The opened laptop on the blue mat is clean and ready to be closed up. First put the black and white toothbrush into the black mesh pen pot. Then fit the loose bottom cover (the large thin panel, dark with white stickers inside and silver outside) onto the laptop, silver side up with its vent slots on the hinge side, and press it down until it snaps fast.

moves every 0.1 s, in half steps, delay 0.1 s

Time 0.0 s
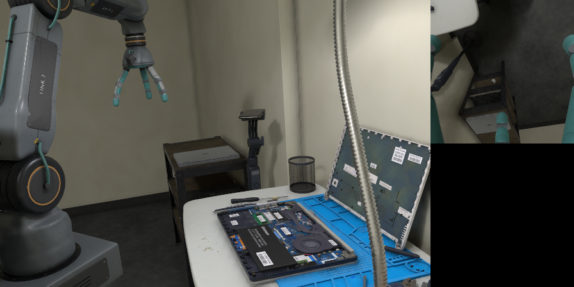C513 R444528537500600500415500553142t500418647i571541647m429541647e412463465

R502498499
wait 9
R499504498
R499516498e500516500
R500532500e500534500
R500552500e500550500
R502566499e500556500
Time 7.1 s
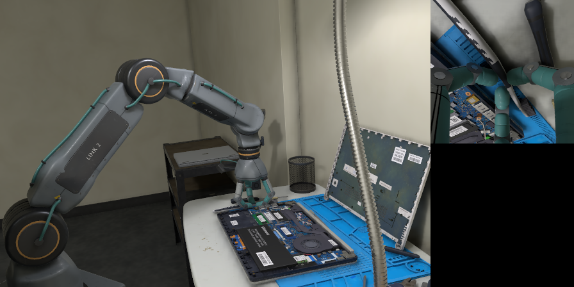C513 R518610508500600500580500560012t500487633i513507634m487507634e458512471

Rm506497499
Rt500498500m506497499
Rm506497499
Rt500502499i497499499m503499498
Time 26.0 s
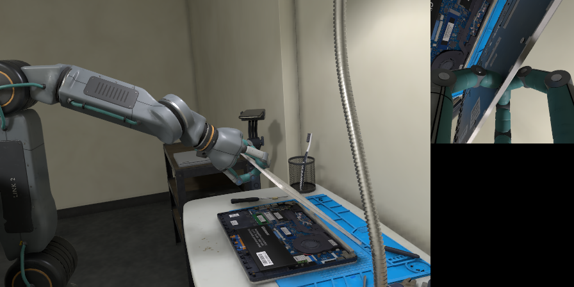C513 R520568460576556534556418510000t500491632i505504632m495504632e398507435

hold
hold
hold
hold
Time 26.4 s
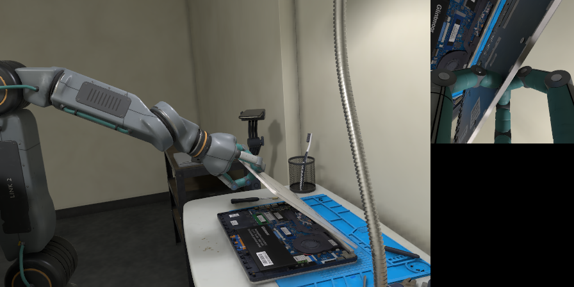C513 R519569459576555533556417510000t500491632i505504632m495504632e397507435

hold
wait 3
R500504500501500497500
R497510499501500494500
R494516499
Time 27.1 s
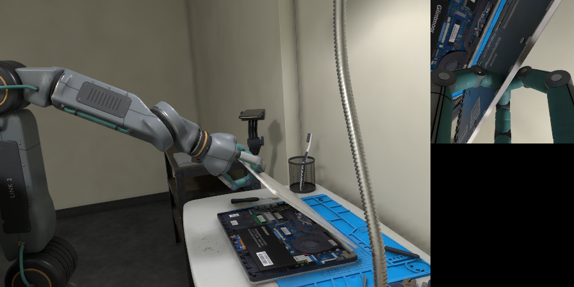C513 R519569459576555534555417509000t500491632i505504632m495504632e398507435

R494516499501500494500
R496516498
R497514499
R499512498
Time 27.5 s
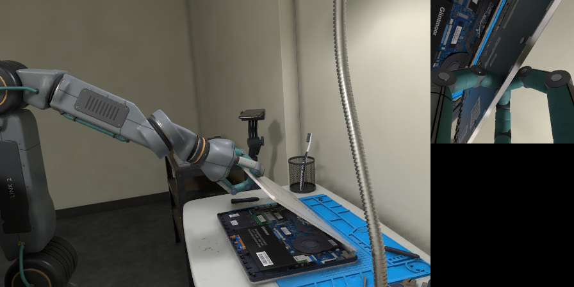C513 R518572459578553534553416509000t500491632i505504632m495504632e398507435

R497512499
R489522498499500503500
R475536495498500508500
R462554494497500514500
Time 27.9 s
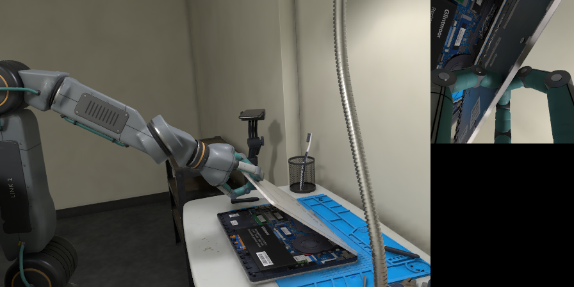C513 R517575459578553534554416509000t500491632i505504632m495504632e398507435

R456572491497500517500
R456584491496500519500
R461592492496500519500
R468590495496500519500t500519484
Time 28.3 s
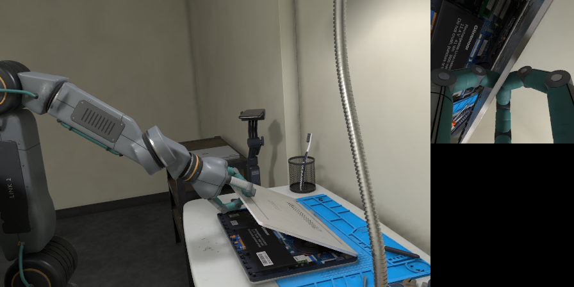C513 R511585457573560533560421510000t500490633i506504632m495505632e398507435

R476582496497500517500t500520482m522485475
R483564497497498514500
R490546499498498511500
R494526499
